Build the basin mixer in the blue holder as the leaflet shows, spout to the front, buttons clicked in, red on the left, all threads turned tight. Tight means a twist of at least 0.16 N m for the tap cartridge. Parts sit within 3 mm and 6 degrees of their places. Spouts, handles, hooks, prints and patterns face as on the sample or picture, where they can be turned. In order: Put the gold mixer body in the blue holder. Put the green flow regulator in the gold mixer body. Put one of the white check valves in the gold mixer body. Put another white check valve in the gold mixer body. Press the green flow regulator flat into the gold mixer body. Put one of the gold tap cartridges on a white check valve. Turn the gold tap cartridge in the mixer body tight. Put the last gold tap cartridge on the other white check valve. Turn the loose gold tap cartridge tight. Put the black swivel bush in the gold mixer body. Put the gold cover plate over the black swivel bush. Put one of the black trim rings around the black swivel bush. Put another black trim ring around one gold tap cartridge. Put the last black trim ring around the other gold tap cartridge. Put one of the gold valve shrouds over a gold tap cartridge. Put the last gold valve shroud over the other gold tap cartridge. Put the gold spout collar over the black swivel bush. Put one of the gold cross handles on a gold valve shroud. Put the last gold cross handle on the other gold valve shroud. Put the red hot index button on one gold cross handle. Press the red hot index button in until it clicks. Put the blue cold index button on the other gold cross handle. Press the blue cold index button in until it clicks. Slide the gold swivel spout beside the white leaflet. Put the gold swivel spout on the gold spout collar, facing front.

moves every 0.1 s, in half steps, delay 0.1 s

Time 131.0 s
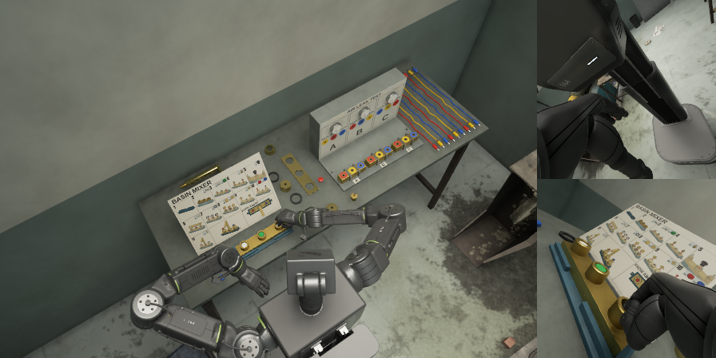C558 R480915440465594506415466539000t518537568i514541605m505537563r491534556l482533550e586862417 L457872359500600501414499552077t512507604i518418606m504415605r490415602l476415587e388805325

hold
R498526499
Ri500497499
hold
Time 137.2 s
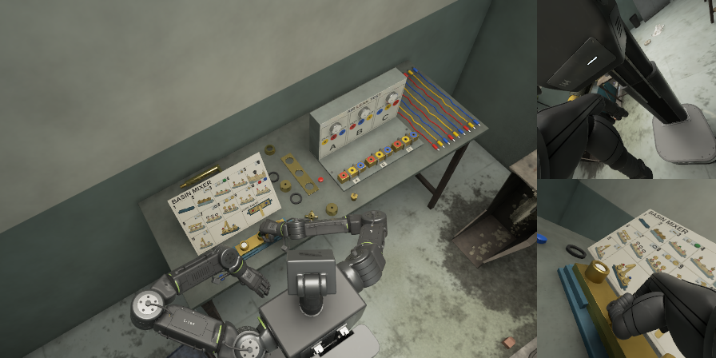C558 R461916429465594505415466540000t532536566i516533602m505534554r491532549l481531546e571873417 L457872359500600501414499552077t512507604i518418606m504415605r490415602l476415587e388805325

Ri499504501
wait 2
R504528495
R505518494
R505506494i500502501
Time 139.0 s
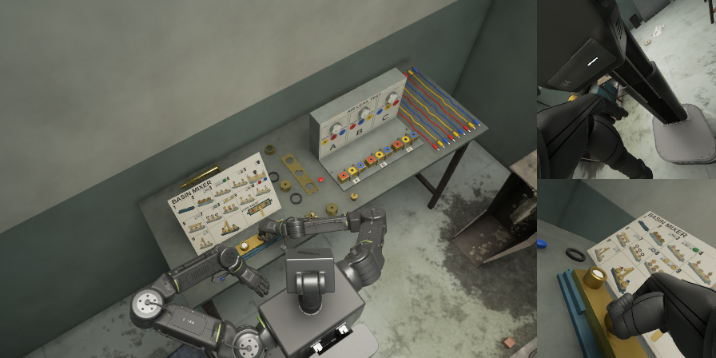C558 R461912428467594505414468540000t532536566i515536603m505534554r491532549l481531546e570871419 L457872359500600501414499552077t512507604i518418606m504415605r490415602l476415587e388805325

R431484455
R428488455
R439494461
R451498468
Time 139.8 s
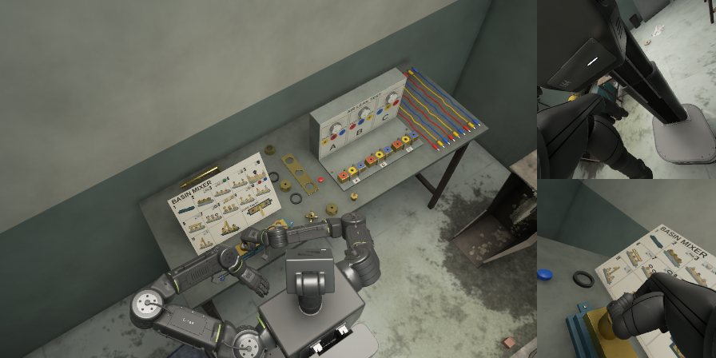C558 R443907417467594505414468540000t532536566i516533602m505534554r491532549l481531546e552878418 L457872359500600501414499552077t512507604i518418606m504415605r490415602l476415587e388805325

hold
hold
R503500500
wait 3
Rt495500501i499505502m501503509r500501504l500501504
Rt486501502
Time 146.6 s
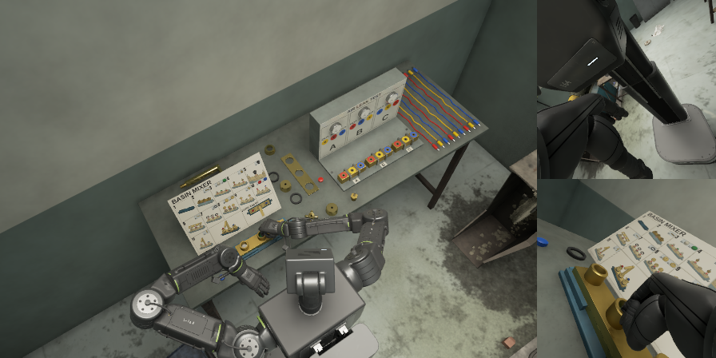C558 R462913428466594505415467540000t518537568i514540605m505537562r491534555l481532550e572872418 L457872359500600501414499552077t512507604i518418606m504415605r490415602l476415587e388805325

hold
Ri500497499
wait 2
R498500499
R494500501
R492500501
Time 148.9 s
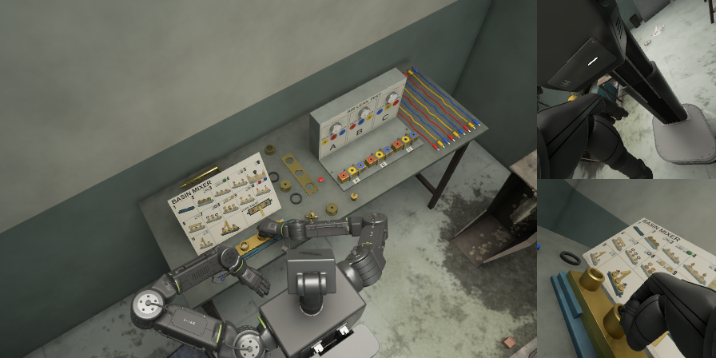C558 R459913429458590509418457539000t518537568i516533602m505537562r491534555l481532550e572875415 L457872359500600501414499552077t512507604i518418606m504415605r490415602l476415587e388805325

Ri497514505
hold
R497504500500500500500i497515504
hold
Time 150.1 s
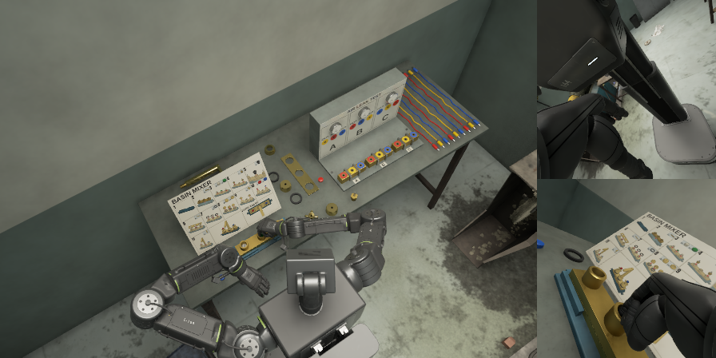C558 R460912429465593506415466540000t517537567i514545606m505537562r491534555l481532550e570872418 L457872359500600501414499552077t512507604i518418606m504415605r490415602l476415587e388805325

Ri499503501
Ri499502500
Ri499500500
Ri500499499
Ri500497499
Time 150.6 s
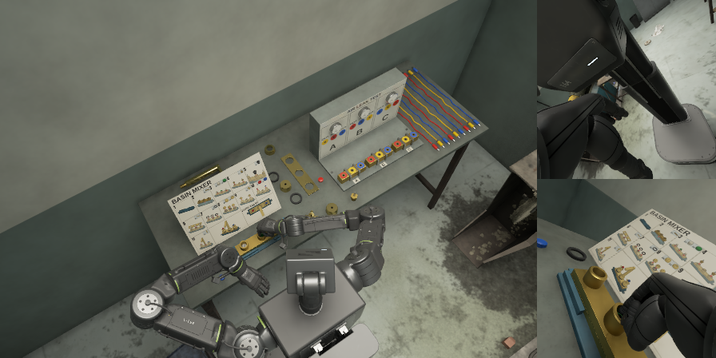C558 R461912428469595504413470540000t517537567i513547606m505537562r491534555l481532550e569870420 L457872359500600501414499552077t512507604i518418606m504415605r490415602l476415587e388805325

R500500500i500496499
Ri501495499
R500498500
hold
hold
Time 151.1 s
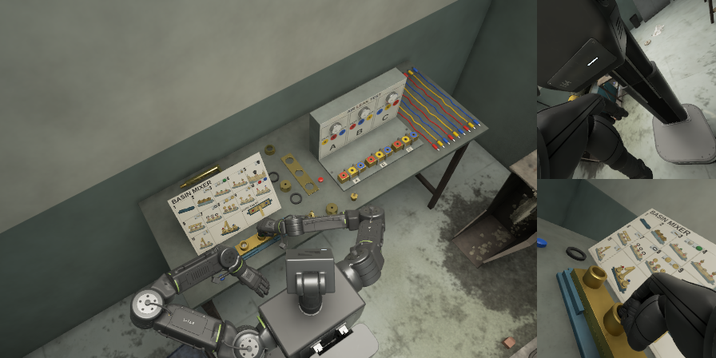C558 R460912429469595504413471540000t517537567i514542605m505537562r491534555l481532550e569870420 L457872359500600501414499552077t512507604i518418606m504415605r490415602l476415587e388805325

Ri500499500
R501500498i500499500
Rt503499500m499499496r500499497l500500497
hold
Rt503500500m499499496r500499497
Rt503500500m500499497r500499497l500499498
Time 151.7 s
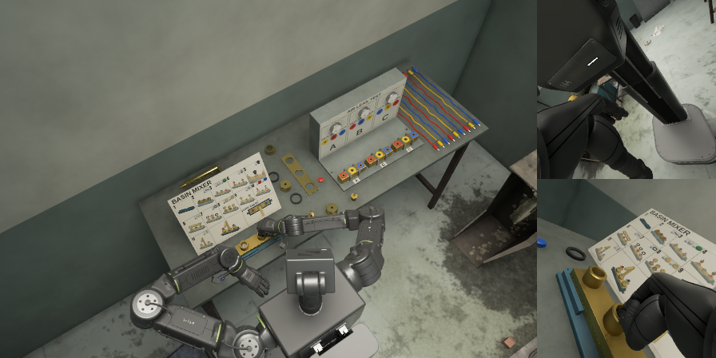C558 R460912429469595504413471540000t519537568i515540605m505536560r492533553l481532547e569870420 L457872359500600501414499552077t512507604i518418606m504415605r490415602l476415587e388805325

Rt503500500m500499497r500499497
Rt503500500m500499497
Rt503500500m500499497
Rt503500500
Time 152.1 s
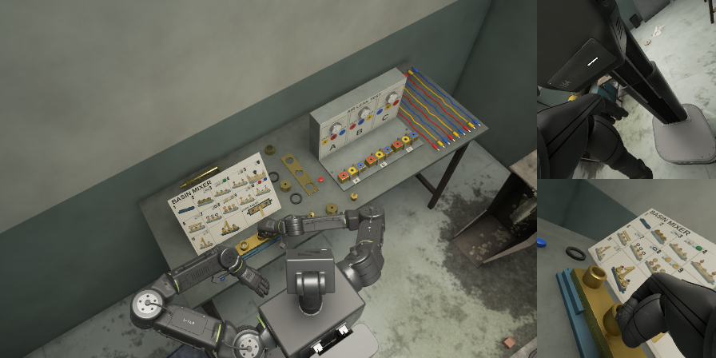C558 R460912429469595504413471540000t523537567i515540604m505535556r492532550l481531546e569870420 L457872359500600501414499552077t512507604i518418606m504415605r490415602l476415587e388805325

Rt503500500
Rt503500499
Rt503500499
Rt503500499
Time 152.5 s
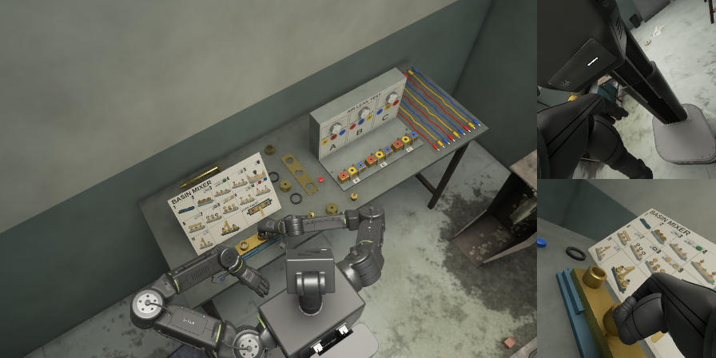C558 R460912429469595504413471540000t526536567i515540604m505534554r492532549l481531545e569870420 L457872359500600501414499552077t512507604i518418606m504415605r490415602l476415587e388805325

Rt503500499
Rt503500499
R501500498t503500499
R501504498
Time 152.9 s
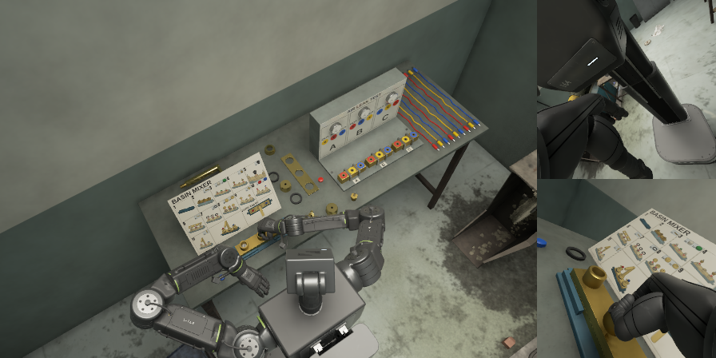C558 R460912429469595504413471540000t530536566i515540604m505534554r492532549l481531545e569870420 L457872359500600501414499552077t512507604i518418606m504415605r490415602l476415587e388805325

R501508498t501500500
R501510498
R500510497
R501510498
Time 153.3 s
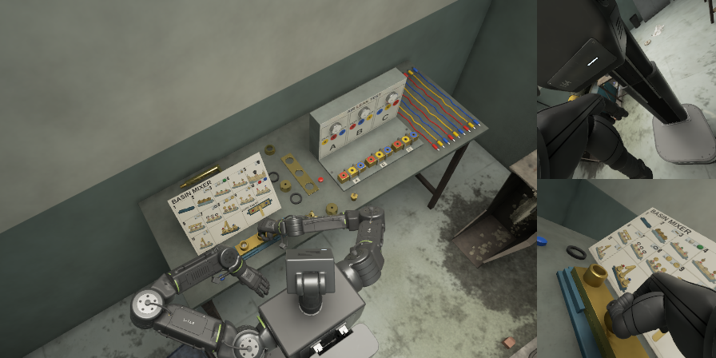C558 R460913429469595504413471540000t532537566i515540604m505534554r492532549l481531545e569871420 L457872359500600501414499552077t512507604i518418606m504415605r490415602l476415587e388805325

R501514498
R500516500
R500516500i500502501
hold
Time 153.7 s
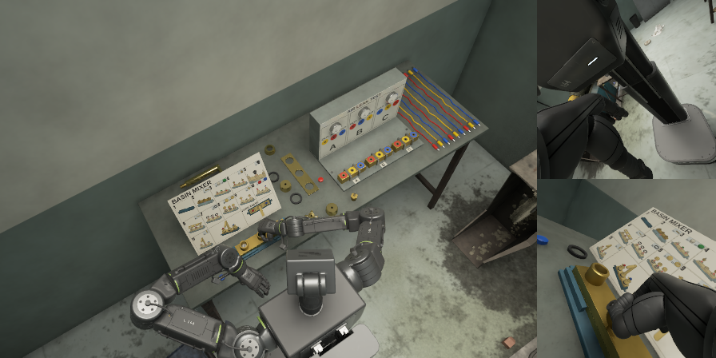C558 R460914429469595504413470540000t532537566i515537603m505534554r492532549l481531545e569871419 L457872359500600501414499552077t512507604i518418606m504415605r490415602l476415587e388805325

hold
Ri499505502
hold
Ri499503501
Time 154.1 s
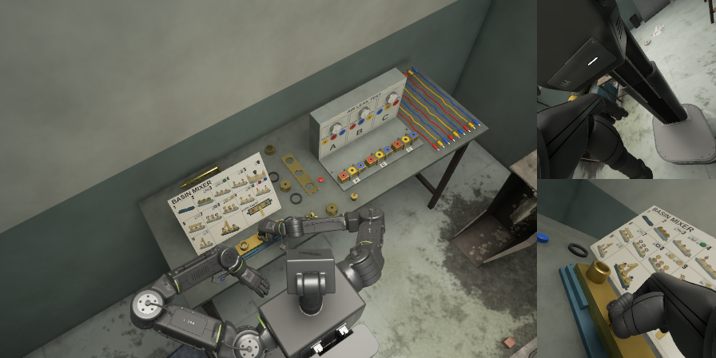C558 R460915429469595504413470540000t532537566i516534602m505534554r492532549l481531545e569872419 L457872359500600501414499552077t512507604i518418606m504415605r490415602l476415587e388805325

hold
hold
R501496498502500501500
R503490500502502504500
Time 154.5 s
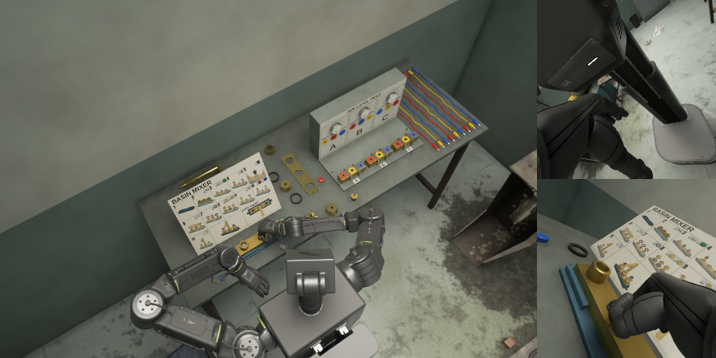C558 R460915429469595504413470540000t532537566i515534602m505534554r492532549l481531545e569872419 L457872359500600501414499552077t512507604i518418606m504415605r490415602l476415587e388805325

R500484500
R500482500502500507500
R496486499503500505500
R496492499503500505500
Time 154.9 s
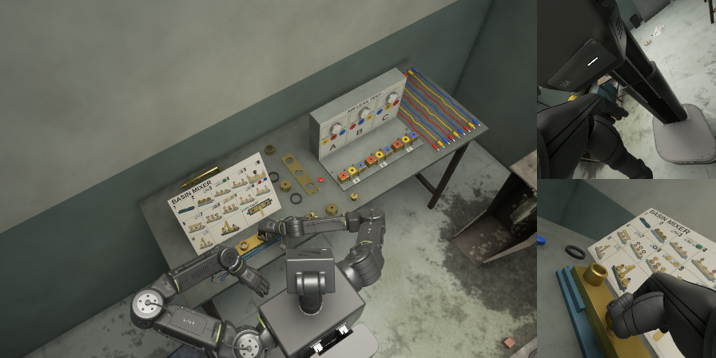C558 R460913429467594505414468540000t532537566i515537603m505534554r492532549l481531545e570872419 L457872359500600501414499552077t512507604i518418606m504415605r490415602l476415587e388805325

hold
hold
hold
hold
R498500499502500504500
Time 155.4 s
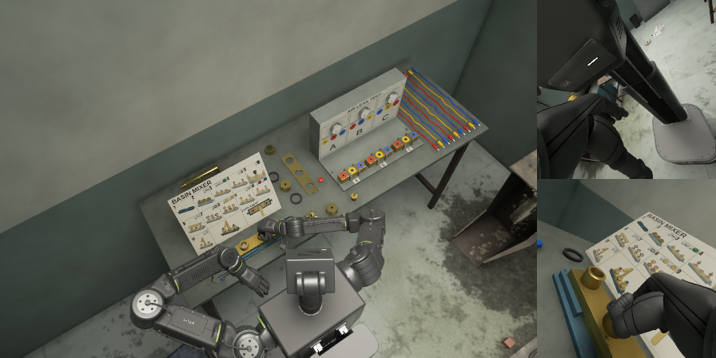C558 R459912429465594506415466540000t532537566i515537603m505534554r492532549l481531545e570872418 L457872359500600501414499552077t512507604i518418606m504415605r490415602l476415587e388805325

R497502500502500507500
R497504500502500507500
R500506500
R501508498
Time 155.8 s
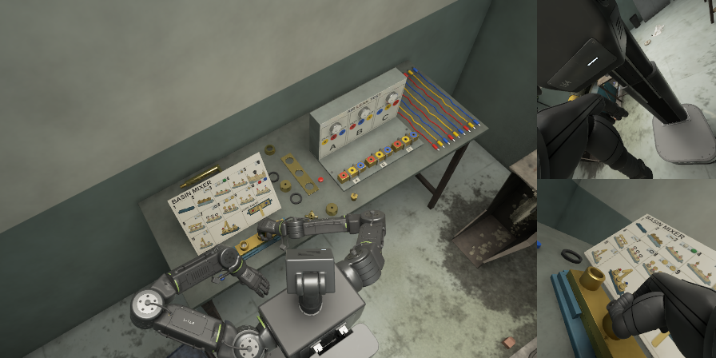C558 R459913430462592507416463539000t532537566i515537603m505534554r492532549l481531545e570873417 L457872359500600501414499552077t512507604i518418606m504415605r490415602l476415587e388805325

R501508498
R501508498
R501508498e497500500
R501508498e497498500
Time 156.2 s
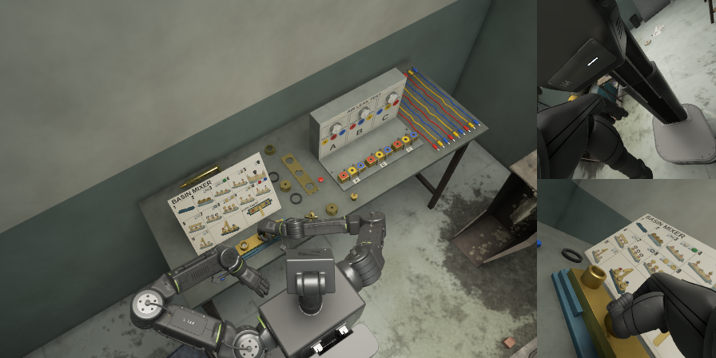C558 R459914430462592507416462539000t532537566i515537603m505534554r492532549l481531545e570874417 L457872359500600501414499552077t512507604i518418606m504415605r490415602l476415587e388805325

Re496498502
hold
hold
hold
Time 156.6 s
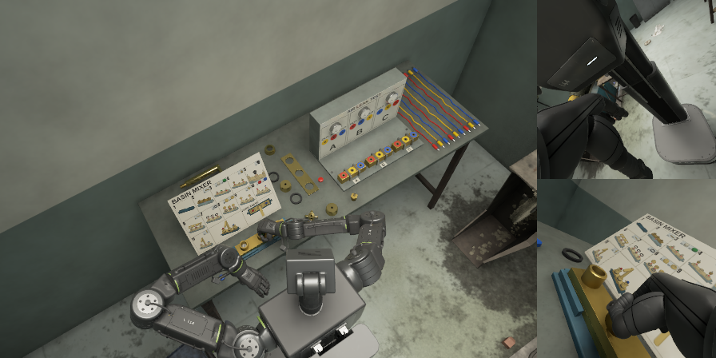C558 R459914429462592507416462539000t532537566i515538604m505534554r492532549l481531545e570874417 L457872359500600501414499552077t512507604i518418606m504415605r490415602l476415587e388805325

hold
R501508498
R501512498500500497500
R501516498
R503520500498500496500
R503524500
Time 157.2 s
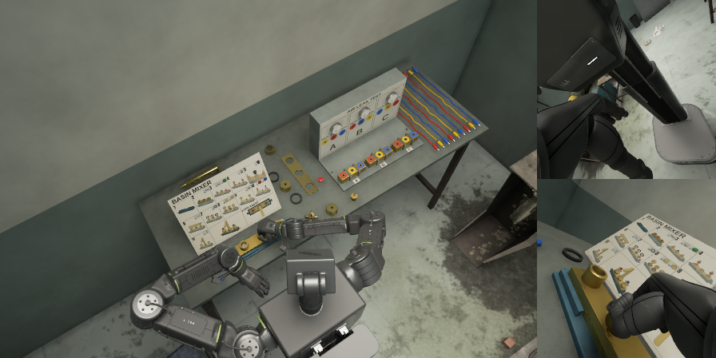C558 R459914429462592507416462539000t532537566i515538604m505534554r492532549l481531545e570874417 L457872359500600501414499552077t512507604i518418606m504415605r490415602l476415587e388805325

R503528500497502495500
R502530501i500499500
R502534501
R502534501499500494500
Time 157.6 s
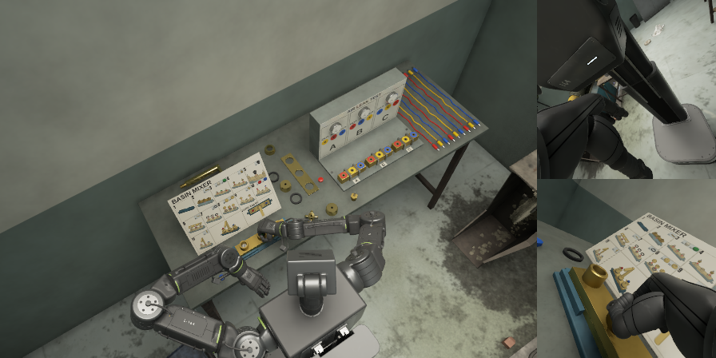C558 R459914429463593507416463539000t532537566i515539604m505534554r492532549l481531545e569874417 L457872359500600501414499552077t512507604i518418606m504415605r490415602l476415587e388805325

hold
R502524501498500496500
R502522501i500498500
hold
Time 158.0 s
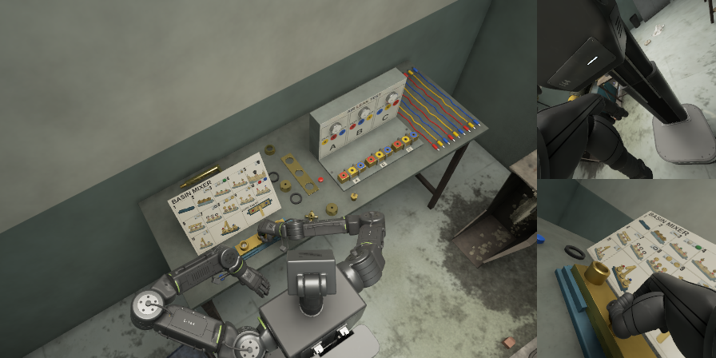C558 R459916429463593507415464539000t532537566i514541605m505534554r492532549l481531545e569874417 L457872359500600501414499552077t512507604i518418606m504415605r490415602l476415587e388805325

R502520501
R502510501
R503500500
R503494500498500493500
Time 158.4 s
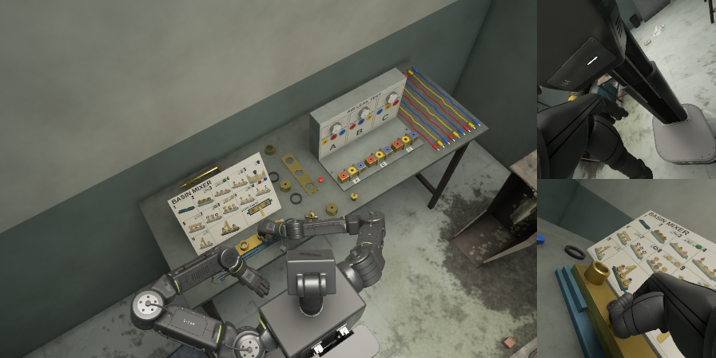C558 R459916429463593506415464539000t532537566i514541605m505534554r492532549l481531545e569874417 L457872359500600501414499552077t512507604i518418606m504415605r490415602l476415587e388805325

R503490500498500490500i500499500
R507490498496500489500
R508492496496500489500
hold
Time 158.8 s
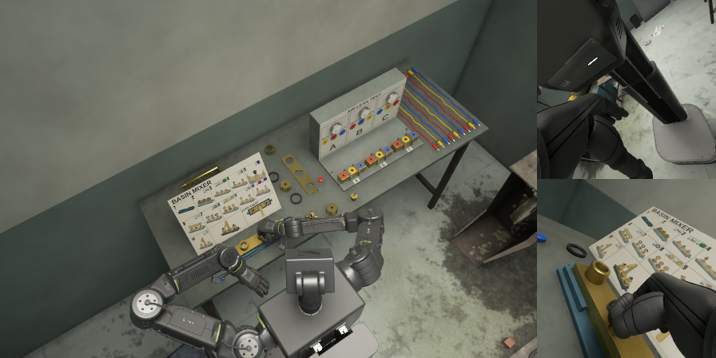C558 R459915429468595505414469540000t532537566i514541605m505534554r492532549l481531545e569872419 L456872359500600501414499552077t512507604i518418606m504415605r490415602l476415587e388805325

hold
hold
hold
R501504498
R501508498
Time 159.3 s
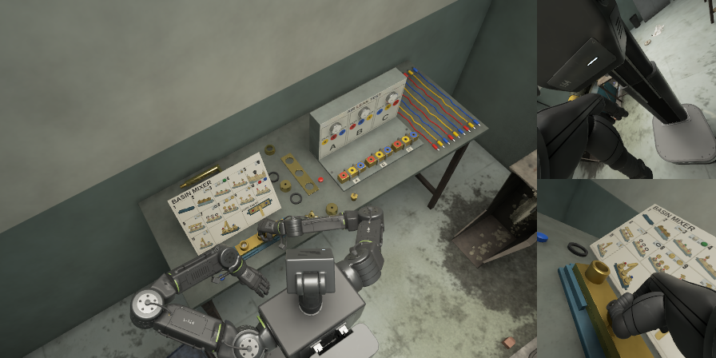C558 R460915429471596503413472540000t532537566i514540605m505534554r492532549l481531545e568871420 L457872359500600501414499552077t512507604i518418606m504415605r490415602l476415587e388805325

R501514498
R502518497
R502522497
R503526500
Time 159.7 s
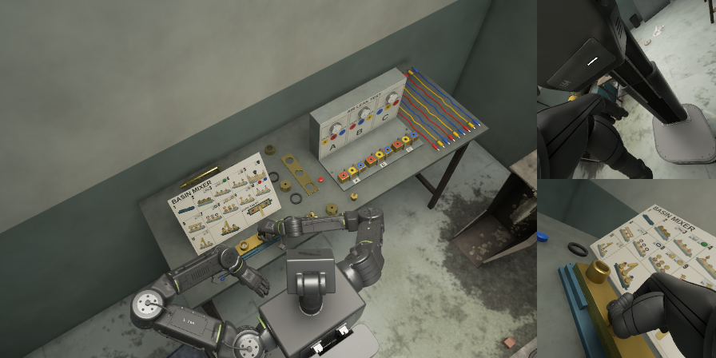C558 R460915429470595504413471540000t532537566i515540604m505534554r492532549l481531545e568871419 L457872359500600501414499552077t512507604i518418606m504415605r490415602l476415587e388804325

R502530501
R503526500
R503528500
hold
